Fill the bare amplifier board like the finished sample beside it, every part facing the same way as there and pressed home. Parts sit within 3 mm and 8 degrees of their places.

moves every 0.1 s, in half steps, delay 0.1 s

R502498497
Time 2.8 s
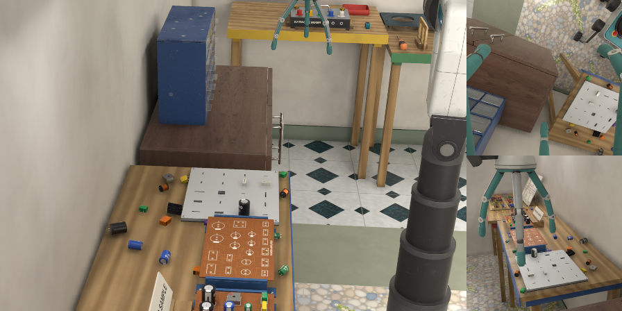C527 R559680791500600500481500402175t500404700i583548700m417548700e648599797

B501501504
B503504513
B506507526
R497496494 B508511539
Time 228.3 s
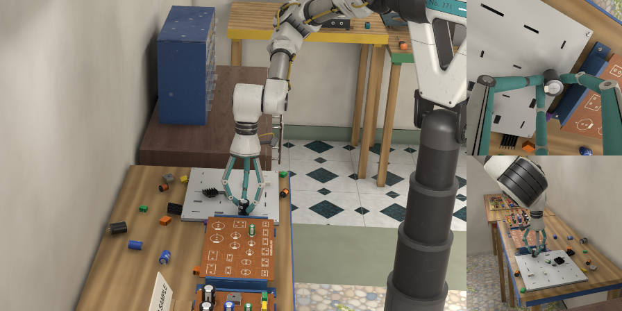C527 R514754673499599486486486402017t500495695i516525700m491498695e550654763

R505494491512498500500
R504492477524498498500
R501492462533496498500
R499492453533492498500i481472490
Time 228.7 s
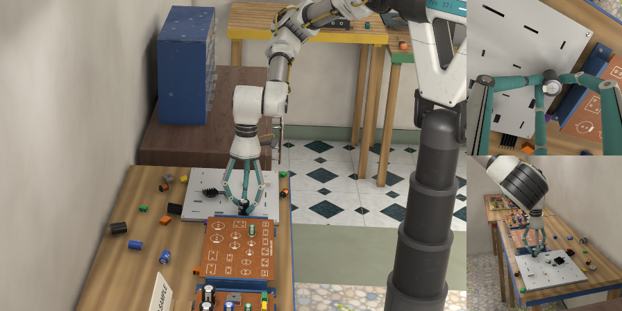C527 R514754672500600494486494401018t500492695i515523700m491495694e548657760

R499492453529488498500t500516493i482476491m514505496
R498492455522484498500t500519492i484480493m512508497
R498494462t500519493i481477491m514507496
R500494468504492500500
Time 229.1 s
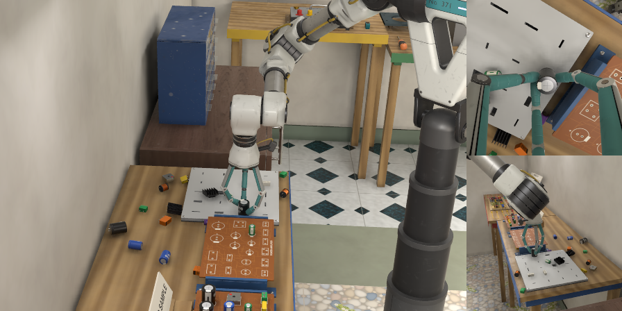C527 R513754670501599512493512401022t500485697i514517699m491488693e543667747

hold
hold
hold
hold
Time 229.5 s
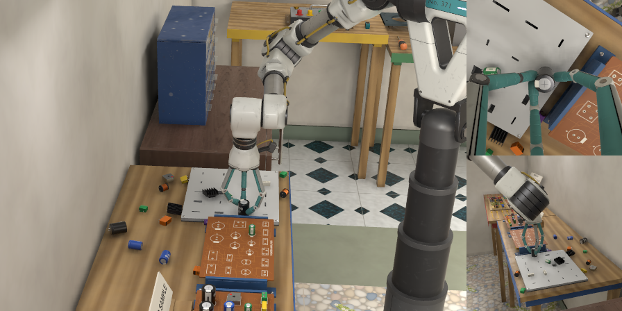C527 R513754669501599514495514401024t500482698i514514699m491485692e542669744

R502496488488500500500
R506496494483500502500
R506496497483500502500
hold
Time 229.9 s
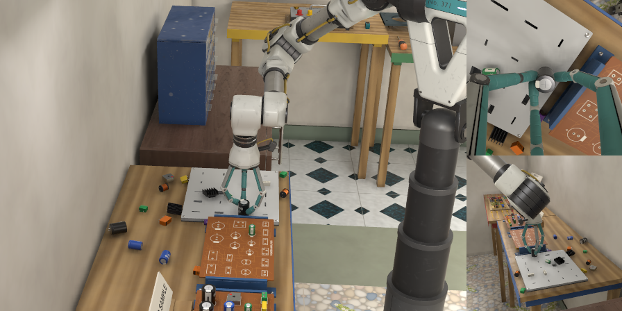C527 R513753669500600509495509401023t500483697i514515699m491486692e542667746

hold
hold
hold
Rt500485500i515508500m485509503
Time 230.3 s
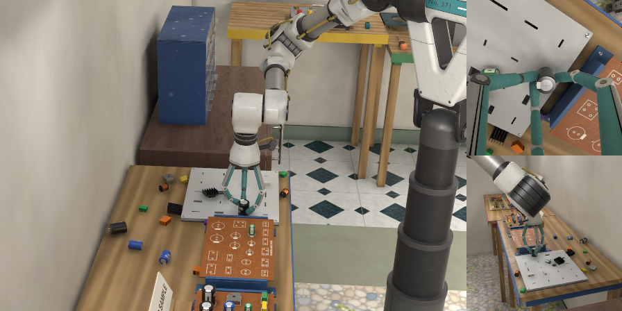C527 R513753670500600507495507400022t500484697i514515700m491487692e543665749

Rt500486500i514508499
Rt500486499m484509503
Rt500492500i506505500m484510502
Rt500498502i501497501m488516503
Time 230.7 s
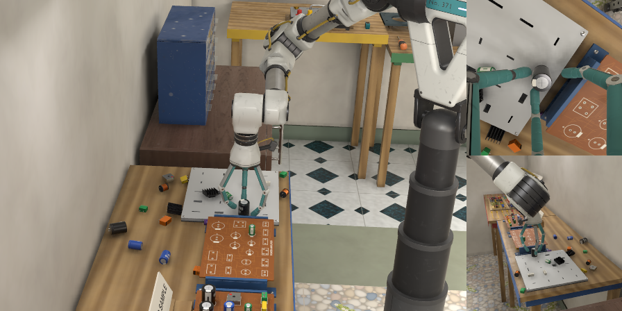C527 R514753668500600505495505400048t500470696i527523699m475496694e543665749

Rt500501503i499494501m496515504
Rt500502502i498494500m504511503
Ri499496500m506505502
hold
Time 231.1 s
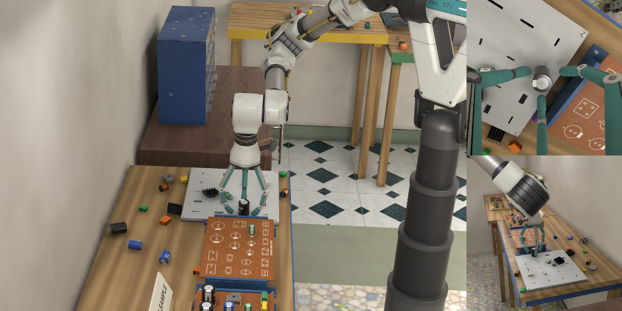C527 R514753668500600505495505400051t500469699i527518699m470513699e543665749

Rm502501501
hold
Rm501501500
hold
